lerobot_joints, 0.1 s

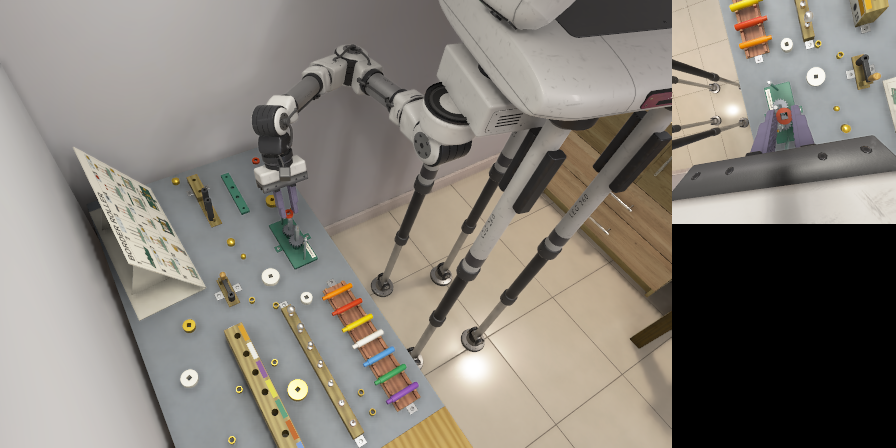R joints 79 83 -83 127 -71 85 -54, 587 -14 158, -9 41 -91, 98 21 0, 21. Torso joints 588. Base. Camera 761 652 1056, -25 -54 -81, -95 29 10
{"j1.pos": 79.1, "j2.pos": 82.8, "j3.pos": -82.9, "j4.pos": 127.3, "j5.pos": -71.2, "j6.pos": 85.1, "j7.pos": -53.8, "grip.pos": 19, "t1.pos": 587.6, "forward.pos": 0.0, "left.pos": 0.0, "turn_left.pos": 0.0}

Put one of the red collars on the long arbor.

{"j1.pos": 83.0, "j2.pos": 82.7, "j3.pos": -82.2, "j4.pos": 127.6, "j5.pos": -69.8, "j6.pos": 87.3, "j7.pos": -57.7, "grip.pos": 0, "t1.pos": 587.6, "forward.pos": 0.0, "left.pos": 0.0, "turn_left.pos": 0.0}
